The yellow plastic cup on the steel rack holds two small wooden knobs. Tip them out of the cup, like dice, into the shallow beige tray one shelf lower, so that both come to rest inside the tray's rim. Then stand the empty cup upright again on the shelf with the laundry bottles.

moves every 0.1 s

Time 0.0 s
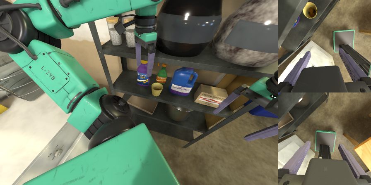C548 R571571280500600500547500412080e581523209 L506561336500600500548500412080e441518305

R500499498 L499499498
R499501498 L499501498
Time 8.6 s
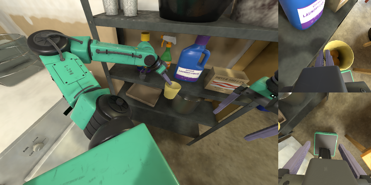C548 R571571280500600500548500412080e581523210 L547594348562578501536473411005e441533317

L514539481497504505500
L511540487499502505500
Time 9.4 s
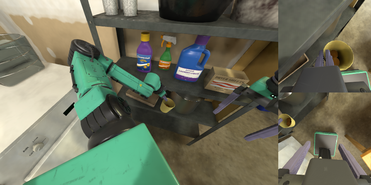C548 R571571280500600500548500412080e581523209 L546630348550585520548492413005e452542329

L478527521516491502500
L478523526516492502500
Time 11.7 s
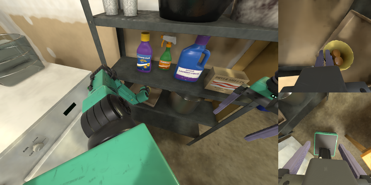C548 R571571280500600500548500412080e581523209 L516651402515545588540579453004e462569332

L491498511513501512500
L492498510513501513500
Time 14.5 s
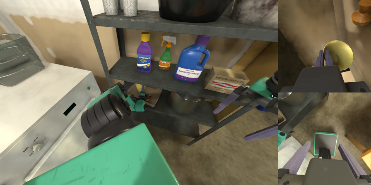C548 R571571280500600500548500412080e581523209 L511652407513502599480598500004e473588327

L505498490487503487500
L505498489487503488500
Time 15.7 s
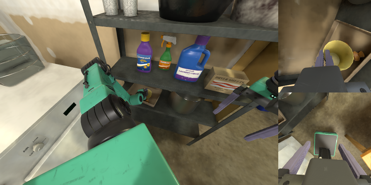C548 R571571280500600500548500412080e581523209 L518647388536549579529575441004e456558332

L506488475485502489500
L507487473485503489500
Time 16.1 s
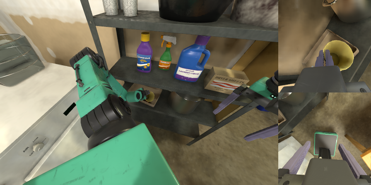C548 R571571280500600500548500412080e581523209 L521642376547559566537554425004e451548329

L508479467484504490500
L509478468484504491500
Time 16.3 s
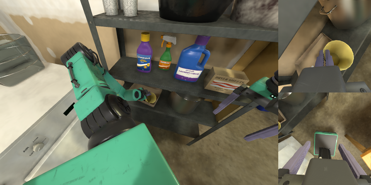C548 R571571280500600500548500412080e581523209 L523638369553562557539542418004e448543326

L509480473487503494500
L507484480491503496500
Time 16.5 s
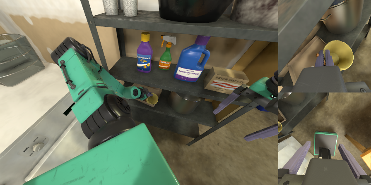C548 R571571280500600500548500412080e581523210 L525634363557565550539531413004e446539323

L504491489496502497500
hold
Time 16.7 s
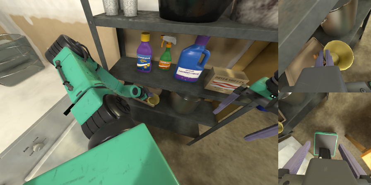C548 R571571280500600500548500412080e581523210 L526632361559566546539527412004e444537322

hold
L500499500500500500500
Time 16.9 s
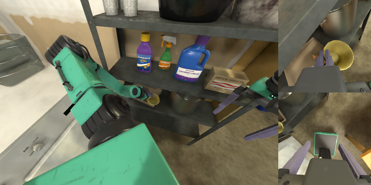C548 R571571280500600500548500412080e581523209 L526632361560566546539527412004e444537322

L500498499
hold
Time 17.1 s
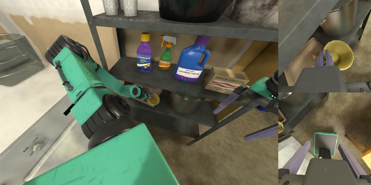C548 R571571280500600500548500412080e581523209 L526631361560566546539527412004e444537322

L500497497499500500500
L504489490496501498500
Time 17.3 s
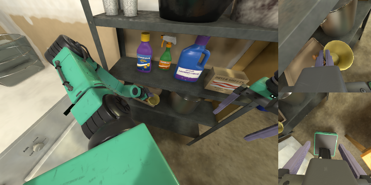C548 R571571280500600500548500412080e581523209 L526631360560566546539526412004e444537322

L509478482492502496500
L513468475488503495500
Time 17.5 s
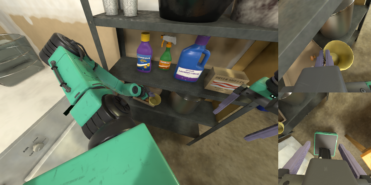C548 R571571280500600500548500412080e581523209 L528627357562567541538520410004e442535319

L517461471485504494500
L519456475485504494500
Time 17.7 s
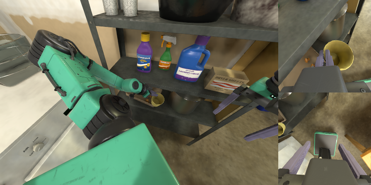C548 R571571280500600500548500412080e581523209 L532619351566568532536508407004e439532314

L519455482486503494500
L519453492488502493500
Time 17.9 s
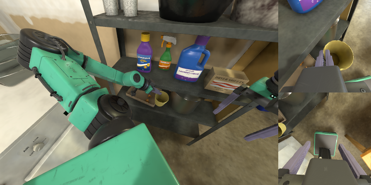C548 R571571280500600500548500412080e581523210 L536609347569568523535497406004e437531310

L518452500489501493500e494502494
L514453508491499494500e499500498
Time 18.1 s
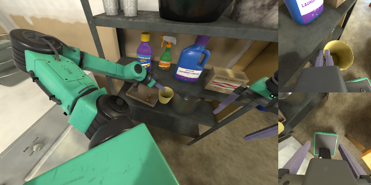C548 R571571280500600500548500412080e581523210 L540599347573567517534487407004e436530309

L510457516493496496500e503498502
L506464526496493497500e506494504
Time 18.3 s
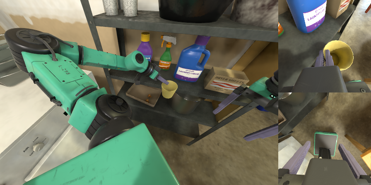C548 R571571280500600500548500412080e581523210 L542592349574566515535483408004e436530309

L502472535499491499500e509491506
L496481543500488501500
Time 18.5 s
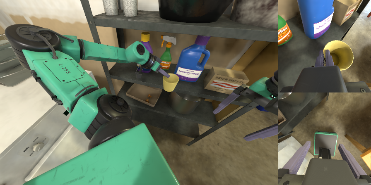C548 R571571280500600500548500412080e581523210 L542583358573565519541480411004e438528310

L491491548501486503500
L490501546502486504500
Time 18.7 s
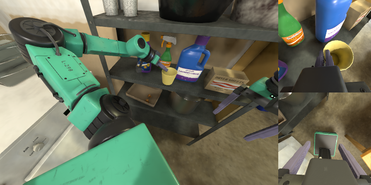C548 R571571280500600500548500412080e581523209 L541581369569567526551481416004e441525312

L490508539502488504500
L492513527501491503500
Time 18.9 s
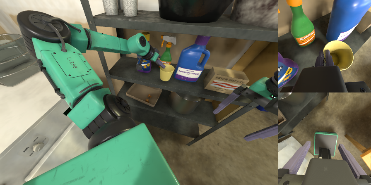C548 R571571280500600500548500412080e581523209 L539583376566568532557482420004e445523314

L494513516500495502500
L496510508500497502500
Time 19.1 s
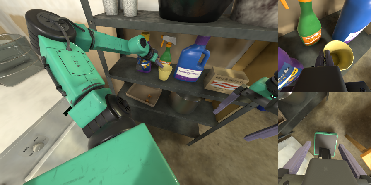C548 R571571280500600500548500412080e581523209 L537586382562570535562484423004e446523316

L498507503e506496503
hold
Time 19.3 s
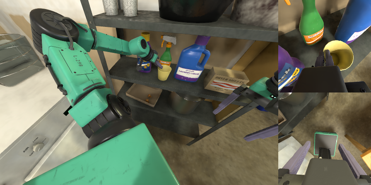C548 R571571280500600500548500412080e581523209 L537588383561570536563484424004e448522316

hold
hold
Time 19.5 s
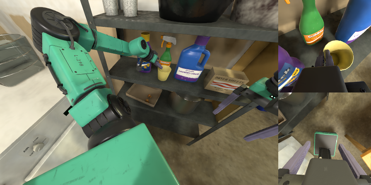C548 R571571280500600500548500412080e581523209 L537589383561570536563485424004e448522317

L499499499
L499499499500500500532
hold
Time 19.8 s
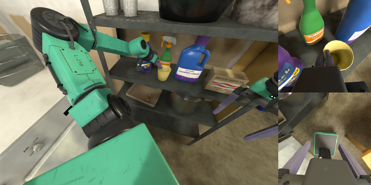C548 R571571280500600500548500412080e581523209 L537589383561571536563484424016e448522317

hold
hold
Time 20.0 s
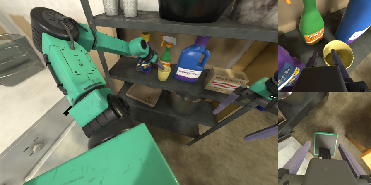C548 R571571280500600500548500412080e581523209 L537589383561571536563484424036e448522317

L499498498501500499500
L497491497502500497500
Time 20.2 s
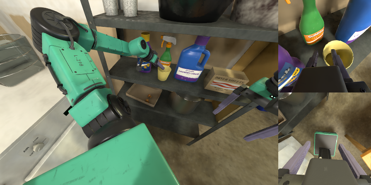C548 R571571280500600500548500412080e581523209 L537588383561570537563485424036e448522316

L495483496504500495500
L493476494507501491500
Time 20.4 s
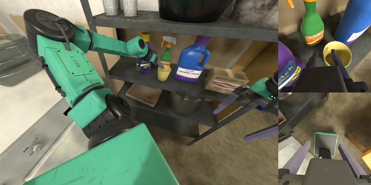C548 R571571280500600500548500412080e581523209 L536585383564567539563484424036e445523314

L494471491509503488500
L500471484509505487500
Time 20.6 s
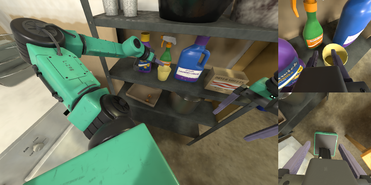C548 R571571280500600500548500412080e581523209 L534579381570558542560484421036e438527310

L508476476507508487540
L516485465503511489540
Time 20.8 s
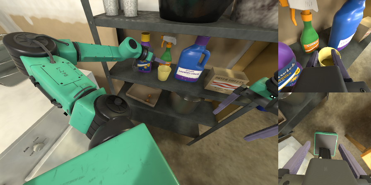C548 R571571280500600500548500412080e582523210 L536574376577548541554483417036e434533307

L521493455500513493540
L521500450499514496523
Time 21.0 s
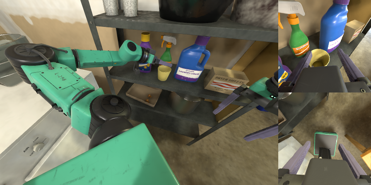C548 R571571280500600500548500412080e581523209 L541572367584544533545481413076e431537306

L520503448497514498500e496513500
L517504447496513499500
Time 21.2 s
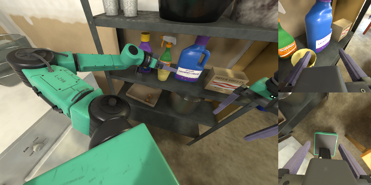C548 R571571280500600500548500412080e581523209 L544573359587543526537479410080e430540306

L514505449496512499500
L510504458497510500500
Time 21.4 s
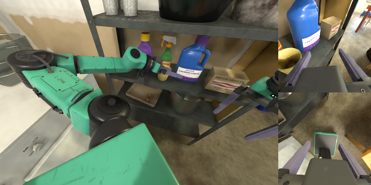C548 R571571280500600500548500412080e581523210 L549574345589543515527476407080e430541305

L506502469498507500500
L503501483499504500500
